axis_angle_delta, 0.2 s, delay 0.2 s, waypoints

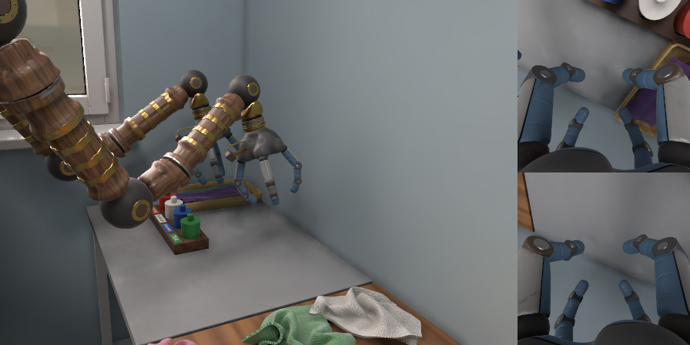R 731 -189 933, 20 -22 -95, 61 79 -5, 93, tips 0 -56 179, 56 0 179, 0 56 179, -56 0 179. L 719 37 927, 16 -26 -95, -77 57 -29, 90, tips 0 55 179, 55 0 179, 0 -55 179, -55 0 179. Base. Camera -47 -1023 1341, 63 72 -30, 76 -65 3

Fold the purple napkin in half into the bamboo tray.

right position: -3.6 -6.3 0.7; rotation: -0.46 0.25 -0.85 12.9; gripper: 11.2; thumb: 0.0 -0.9 0.0; index: 0.9 0.0 0.0; middle: 0.0 0.9 0.0; ring: -1.0 0.0 0.0
left position: -0.2 -4.0 0.9; rotation: -0.29 0.15 -0.95 11.5; gripper: 11.0; thumb: 0.0 1.0 0.0; index: 0.9 0.0 0.0; middle: 0.0 -1.0 0.0; ring: -1.0 0.0 0.0
base: 0.0 0.0 0.0
